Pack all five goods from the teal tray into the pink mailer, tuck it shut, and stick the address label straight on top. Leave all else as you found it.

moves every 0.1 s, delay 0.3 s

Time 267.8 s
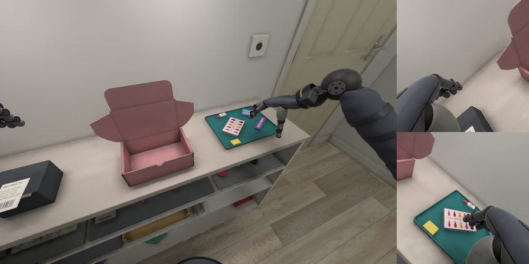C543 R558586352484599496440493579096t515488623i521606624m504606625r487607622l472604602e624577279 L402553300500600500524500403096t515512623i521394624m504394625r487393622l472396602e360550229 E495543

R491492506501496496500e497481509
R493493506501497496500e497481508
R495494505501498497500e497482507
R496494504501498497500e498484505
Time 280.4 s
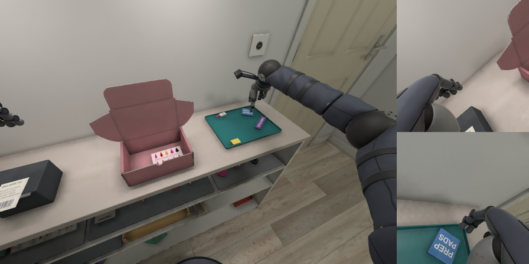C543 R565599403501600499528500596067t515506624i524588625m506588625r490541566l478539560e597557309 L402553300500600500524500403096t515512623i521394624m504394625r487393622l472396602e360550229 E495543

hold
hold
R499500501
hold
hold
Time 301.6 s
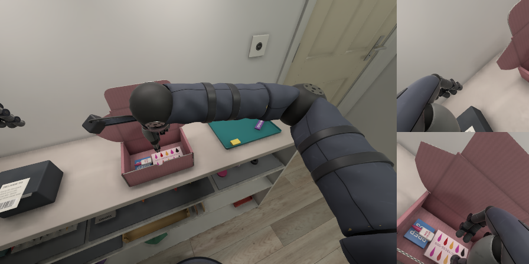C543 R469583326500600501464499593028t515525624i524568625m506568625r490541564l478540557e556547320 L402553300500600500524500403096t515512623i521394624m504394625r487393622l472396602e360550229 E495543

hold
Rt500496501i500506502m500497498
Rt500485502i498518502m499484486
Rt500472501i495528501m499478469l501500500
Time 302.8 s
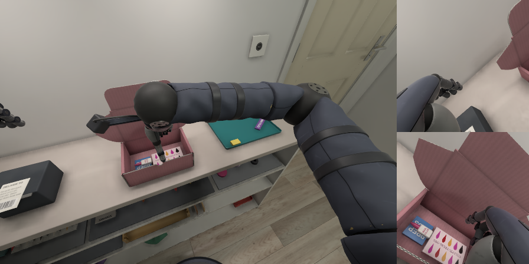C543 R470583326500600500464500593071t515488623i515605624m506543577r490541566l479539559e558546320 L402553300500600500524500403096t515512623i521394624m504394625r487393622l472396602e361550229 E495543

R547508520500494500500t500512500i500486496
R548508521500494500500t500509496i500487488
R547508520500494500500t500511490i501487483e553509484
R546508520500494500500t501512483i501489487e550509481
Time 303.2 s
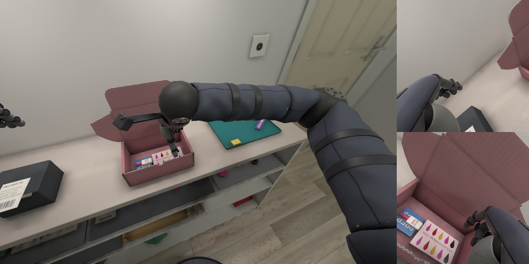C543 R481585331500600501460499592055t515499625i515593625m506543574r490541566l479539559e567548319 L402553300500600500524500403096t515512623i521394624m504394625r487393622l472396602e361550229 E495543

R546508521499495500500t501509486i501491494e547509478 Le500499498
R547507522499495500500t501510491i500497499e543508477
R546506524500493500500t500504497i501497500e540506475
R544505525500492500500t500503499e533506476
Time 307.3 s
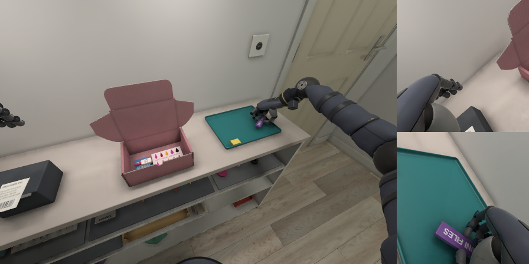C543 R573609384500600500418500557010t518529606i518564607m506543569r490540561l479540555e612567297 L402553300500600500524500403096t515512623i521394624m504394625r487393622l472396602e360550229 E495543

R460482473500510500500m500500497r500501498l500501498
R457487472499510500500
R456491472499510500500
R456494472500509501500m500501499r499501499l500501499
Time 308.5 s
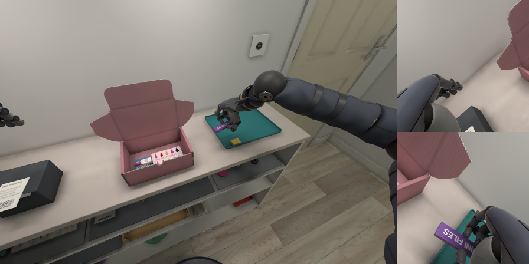C543 R523591352501600501445500583010t518530606i518564608m506545563r490542556l478541551e611556299 L402553300500600500524500403096t515512623i521394624m504394625r487393622l472396602e360550229 E495543

R450501483500505500500e453494525
R450501484500505500500e451493522
R450502485500506500500
R450501486500505500500
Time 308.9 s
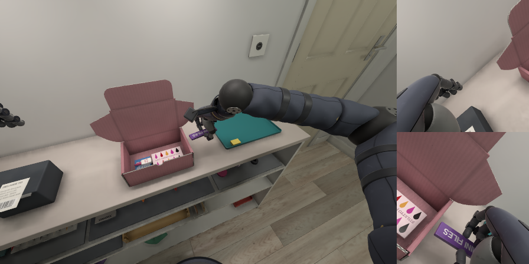C543 R502591343501600501454500589010t518530606i518564608m506545562r490542556l478541551e596555310 L402553300500600500524500403096t515512623i521394624m504394625r487393622l472396602e360550229 E495543

R450500486500505500500
R461501488500504500500
R481500494
hold
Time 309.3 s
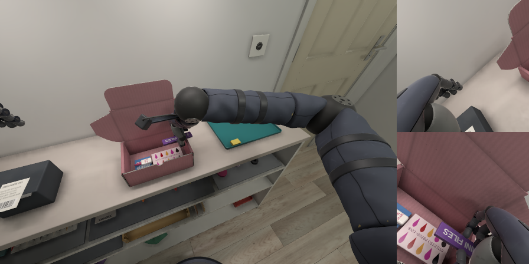C543 R481592337501600500461500592010t518530606i518564608m506545562r490542556l478541551e574553318 L402553300500600500524500403096t515512623i521394624m504394625r487393622l472396602e361550229 E495543

R502500500
hold
hold
R499518502
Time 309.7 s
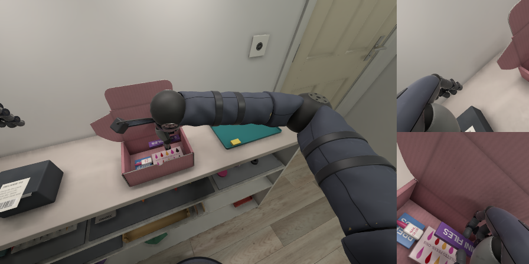C543 R473592335501600500464500593010t518530606i518564608m506545562r490542556l478541551e562552320 L402553300500600500524500403096t515512623i521394624m504394625r487393622l472396602e361550229 E495543

R499535503
R499541503e502519500
R500536501
R500525500
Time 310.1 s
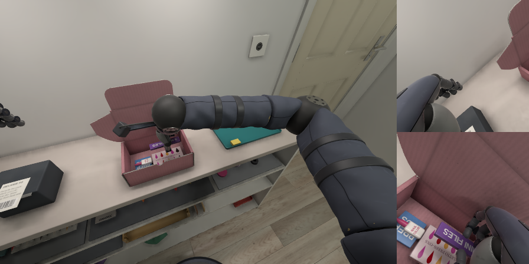C543 R473597335501600500463500593010t518530606i518564608m506545562r490542556l478541551e562554320 L402553300500600500524500403096t515512623i521394624m504394625r487393622l472396602e361550229 E495543

R500514500t500504499i500495498
Rt500501499i500498499
Rt500499500i500501500
R500500500t500498500i500502500
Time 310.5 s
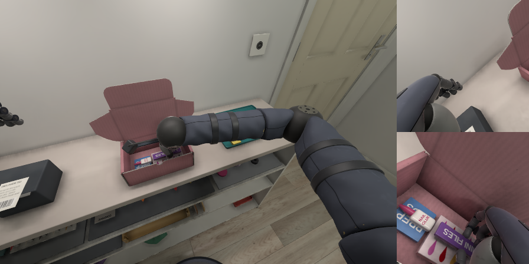C543 R473609335501600500464500593010t518530606i518564608m506545562r490542556l478541551e563560320 L402552300500600500524500403096t515512623i521394624m504394625r487393622l472396602e361550230 E495543

Rt500496500i500503500
Rt500495501i500504500
Rt500496500m500500501
Rt499498500m500499505r500498503l501498502
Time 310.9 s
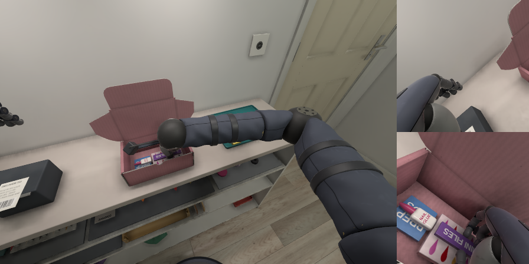C543 R473610335501600500464500593013t518528606i518566608m506545562r490542556l478541551e563561320 L402552300500600500524500403096t515512623i521394624m504394625r487393622l472396602e361550229 E495543

Ri499501500m500499506r500498506l500498505
Rm500500506
Rm500499505r500500504
Rl501500502
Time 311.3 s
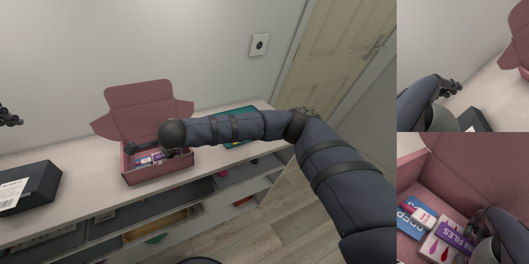C543 R473610335501600500464500593018t517524606i518570608m506544565r490541558l479540552e563561320 L402552300500600500524500403096t515512623i521394624m504394625r487393622l472396602e361550229 E495543

hold
R500496500r500500501
R501478499l500500501
R502459498t501504500i501496500m500500503r500500503l500500503
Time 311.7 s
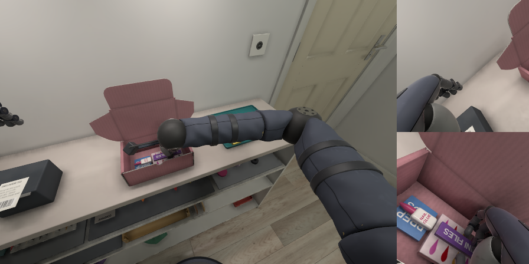C543 R472610335501600500463500593018t517524606i517570608m506543571r490540563l479539556e562561320 L402552300500600500524500403096t515512623i521394624m504394625r487393622l472396602e361550229 E495543

R508451499t501505500i501495500e508473500
R517456502i501495500e515474498
R532472507i500495500
R544490511i500495500
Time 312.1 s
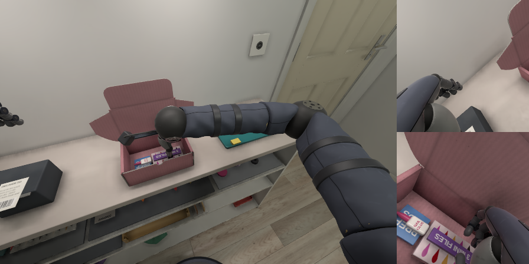C543 R473599335500600500463500593015t517525606i517568608m506543573r490540565l479539559e563557320 L402553300500600500524500403096t515512623i521394624m504394625r487393622l472396602e361550229 E495543

R550498514t500501500i500495500
R551502513t500503500i501495500
R550503513t500504500i501495500e548504481
R550503513500499500500t500504500i501495500e548503477
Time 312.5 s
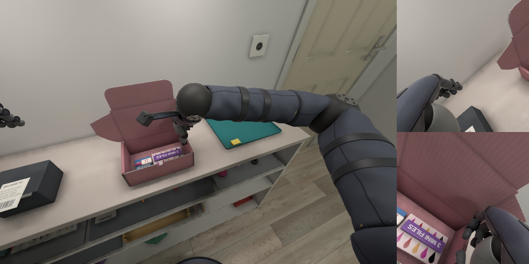C543 R488589338500600500464500593009t518529606i518562608m506543574r490540566l479539560e575552318 L402553300500600500524500403096t515512623i521394624m504394625r487393622l472396602e361550229 E495543

R550504513t500504500i500495500e547505474
R550506513t500503500i500495500e542506473
R550508514500499500500t500503500i500495500e540506470
R549511513t500503500i501496499e534506470
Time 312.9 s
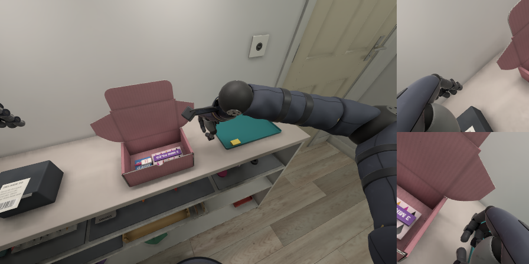C543 R510591344500600500463500593002t518533607i519556608m506543574r490540566l479539560e596554310 L402553300500600500524500403096t515512623i521394624m504394625r487393622l472396602e361550229 E495543

R546519512t500503500
R539524510500499500500t500504500
R524518505t500504500
Rt500505500
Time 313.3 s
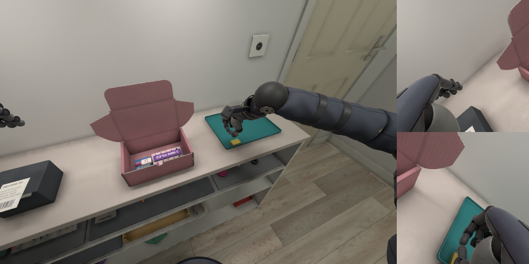C543 R531595350500600500462500592000t518537607i519551608m506543574r490540566l479539560e613557297 L402553300500600500524500403096t515512623i521394624m504394625r487393622l472396602e360550229 E495543

R500500500t500501499i500499499
Rt500502498i500497498m500500498r500500498l500500498
R500503501m500500497r500500497l500500497
R500518501m500500497
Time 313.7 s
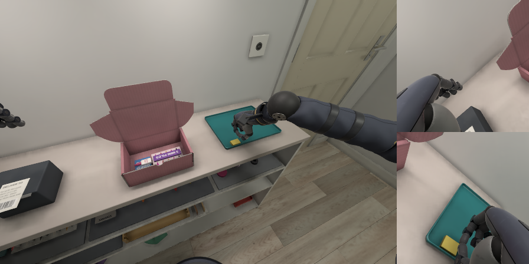C543 R539601351500600500461500592000t517540607i519552608m506543574r490540566l479539560e619560289 L402553300500600500524500403096t515512623i521394624m504394625r487393622l472396602e360550229 E495543

R500533500m500500497r500500497l500500498
R499529499m500500497l500501498
R499516500r500501498
R498505505
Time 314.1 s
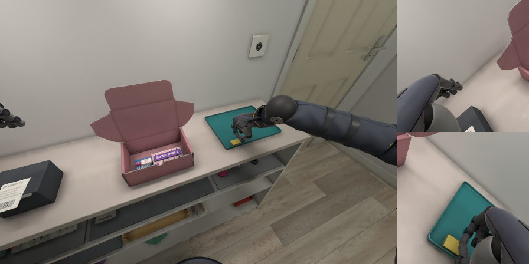C543 R539606352500600500461500592000t517539606i519551607m506543571r490540563l479539557e619561290 L402553300500600500524500403096t515512623i521394624m504394625r487393622l472396602e360550229 E495543

R496503510t501504498
R494503514t501506497i501496498m500501498r500500499l501500499
R494503515t501507497i501495498m500500497r500500497l500501498
R494503514e491498510
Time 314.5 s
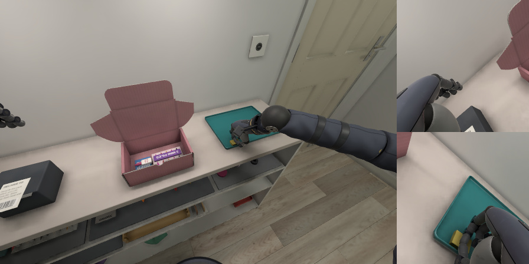C543 R538612353500600501461499592000t517539606i519550607m506543569r490541561l478540555e619564290 L402553300500600500524500403096t515512623i521394624m504394625r487393622l472396602e360550229 E495543

R494502514m500500497l500501498
R494503514r499501498l500501498
R495502513m500501498
R497500508m500501498r500501498l500500498
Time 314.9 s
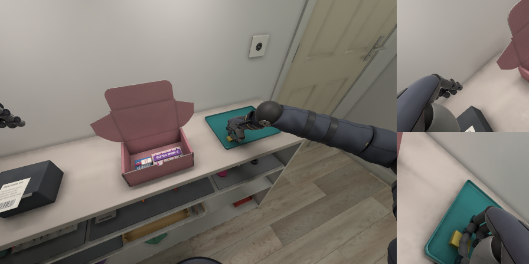C543 R536612359500600501461499592000t518540606i520550607m506543566r490541559l478541553e615564294 L402553300500600500524500403096t515512623i521394624m504394625r487393622l472396602e360550229 E495543

R500494501t501506497r500501499l500500499
R505478490t501501499i500501499m500500502r500500501l501499501
R509465481t500491501i499513501m500499507r500498506l501498505
R506473484t499485501i497520501m500500508r500498505l501498507
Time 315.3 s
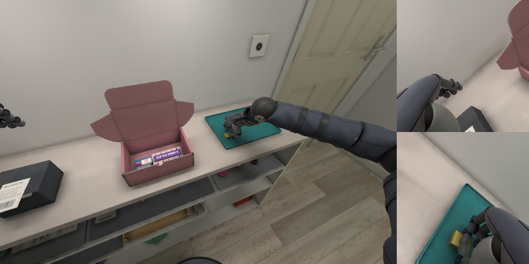C543 R534611363500600500461500592000t517540606i520550607m506545563r490542557l478542551e612564297 L402554300500600500524500403096t515512623i521394624m504394625r487393622l472396602e361550229 E495543

R502490493t499486500i497518501m500500506r500499507
Rt499490500m500500505l500499504
Rr500500504l500500502
Rl500500501
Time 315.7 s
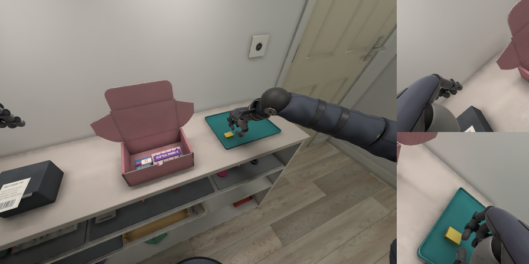C543 R536601357500600501461499592010t517530607i518565608m506544570r490540562l479540557e616560294 L402553300500600500524500403096t515512623i521394624m504394625r487393622l472396602e360550229 E495543

hold
R497503508t500497500i500502500
R491508521500498500500
R489510522t500498500
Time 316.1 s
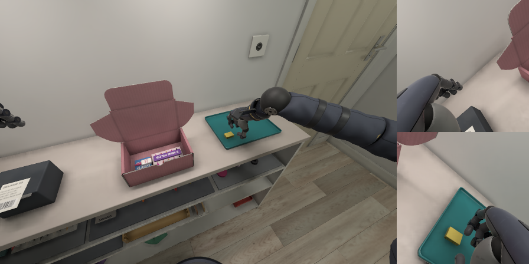C543 R536601357500600500461500592019t517523607i517571608m506544574r490540566l479539559e616560294 L402553300500600500524500403096t515512623i521394624m504394625r487393622l472396602e360550229 E495543

R494506512
hold
hold
hold
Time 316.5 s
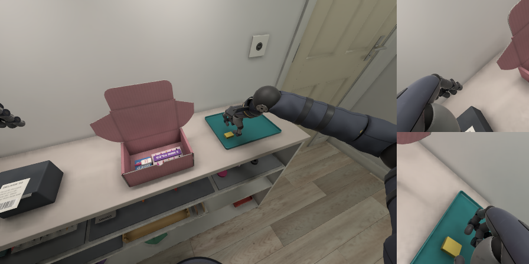C543 R533604364500600500459500591023t517521607i517573608m506544574r490540566l479539559e612562297 L402554300500600500524500403096t515512623i521394624m504394625r487393622l472396602e361550229 E495543

R499516500e501503499
R499530500
R501527500
R501515500
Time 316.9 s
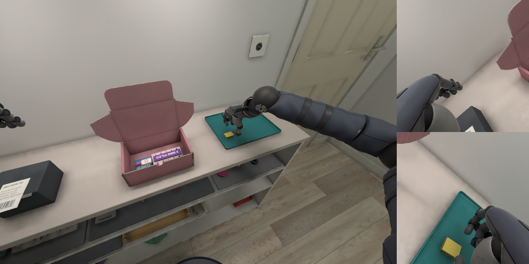C543 R533604364500600501459499591023t517521607i517573608m506544574r490540566l479539559e611562298 L402553300500600500524500403096t515512623i521394624m504394625r487393622l472396602e360550229 E495543

R500507500
hold
hold
hold
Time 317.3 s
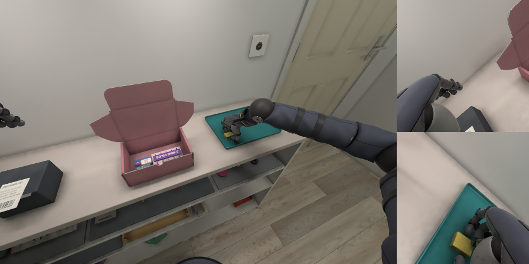C543 R533614364500600500459500591023t517521607i517573608m506544574r490540566l479539559e611565298 L402553300500600500524500403096t515512623i521394624m504394625r487393622l472396602e360550229 E495543

Rt501509500i501492500
Rt501512500i501488500
hold
Rt500499499i500500499r500500499
Rt500500498i500499498m500500497r500500497l500500498
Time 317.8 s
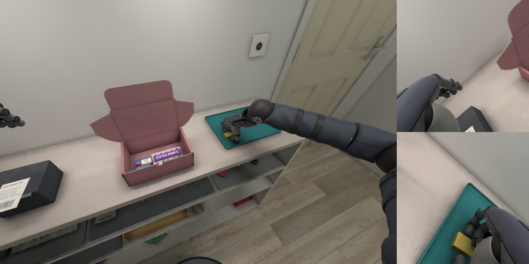C543 R533614364500600501459499591017t517524607i517569608m506544574r490540566l479539559e611565298 L402553300500600500524500403096t515512623i521394624m504394625r487393622l472396602e360550229 E495543

Rt500503497i501497497l501500497
R500498500m500500497r500500497
R500493500t501506499i501495499m500500497r500500497l501501497
R499480499i501494499m500500497r500500497
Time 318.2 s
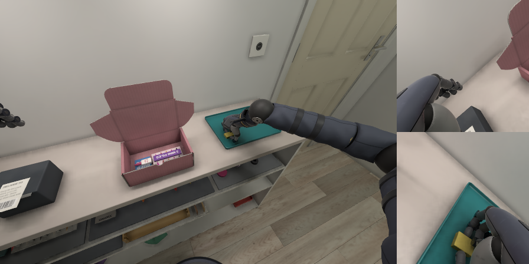C543 R533614364500600500459500591012t517527606i518565607m506544572r490540564l478539558e611565298 L402553300500600500524500403096t515512623i521394624m504394625r487393622l472396602e360550229 E495543

R497463497m500500497r500500497l500500498
R490453491t500506498i501494498m500500497r500500497l500500498
R479456481500501500500i501494498m500500497l500500498e493480508
R470468472m500500497r500501497l500501498e487481512
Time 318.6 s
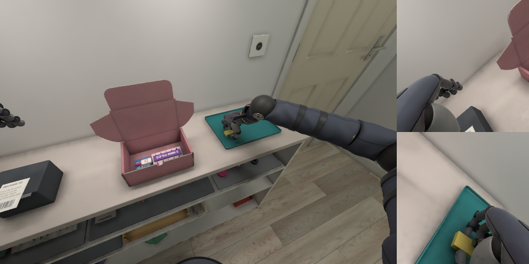C543 R533609364500600500459500591011t518529606i518565607m506544569r490540561l479540555e611564298 L402553300500600500524500403096t515512623i521394624m504394625r487393622l472396602e360550229 E495543

R464482467500501499500
R459492467499502499500m500501497l500501498
R455496471
R452499476500501500500r499501499l500501499
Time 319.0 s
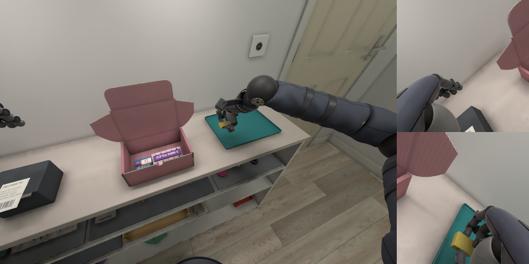C543 R523592355500600501460499592011t517529606i518565608m506544565r490541558l479541552e608556301 L402553300500600500524500403096t515512623i521394624m504394625r487393622l472396602e361550229 E495543

R449500480
R447501483e450496522
R447501485500501500500e449494518
R448502485e448495515 Le500501501
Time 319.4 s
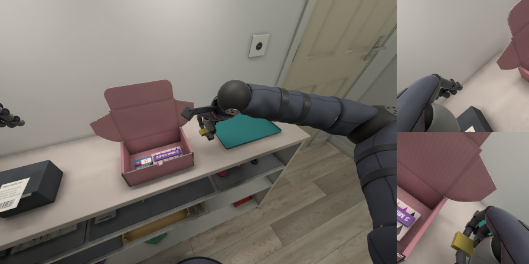C543 R504591343501600501462500593011t517529606i518565608m506545563r490542556l478542551e595554310 L402553300500600500524500403096t515512623i521394624m504394625r487393622l472396602e360550229 E495543

R448502485e447498511
R459500488e457496506
R481501493
R496499499
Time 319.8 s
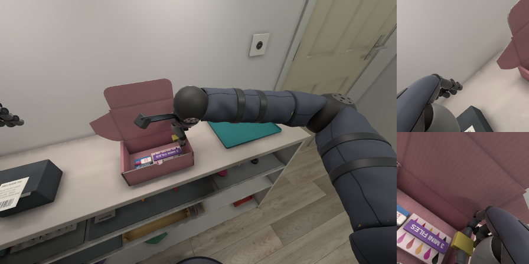C543 R481591337501600500463500593011t517529606i518565608m506545563r490542556l478542551e573552318 L402553300500600500524500403096t515512623i521394624m504394625r487393622l472396602e361550229 E495543

hold
R501500500500500501500
R500509501
R499525503
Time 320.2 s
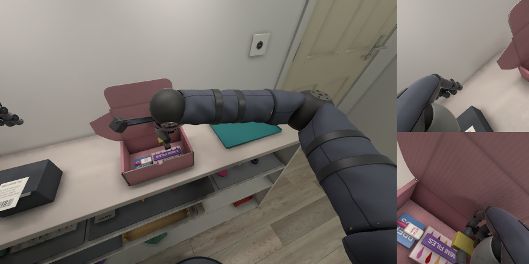C543 R473591334501600500463500593011t517529606i518565608m506545563r490542556l478542551e562550320 L402552300500600500524500403096t515512623i521394624m504394625r487393622l472396602e361550230 E495543

R500535503
R500535502
R500527500
R500517499
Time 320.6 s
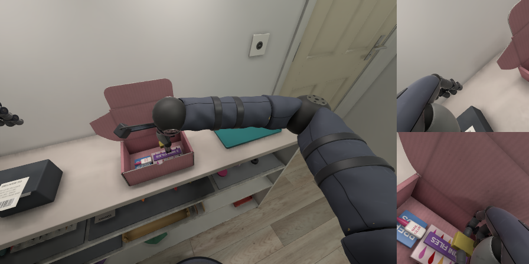C543 R473598335500600500464500593011t517529606i518565608m506545563r490542556l478542551e563553320 L402552300500600500524500403096t515512623i521394624m504394625r487393622l472396602e361550230 E495543

R500508500t500503499i500496498r500501500
Rt499500500i500499500r500500499
Rt500498500i500502500r500499500
Rt500497500i500503500r500499500
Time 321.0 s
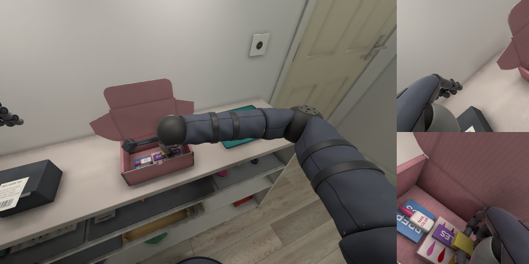C543 R473608335500600500463500593011t517529606i518565608m506545563r490542556l478542551e563560320 L402552300500600500524500403096t515512623i521394624m504394625r487393622l472396602e361550230 E495543

Rt500496500i500504500
Rt500496500i500504500r500501500
Rm500499505r500500503l500499501
Ri499502500m500498507r500499503l501498505
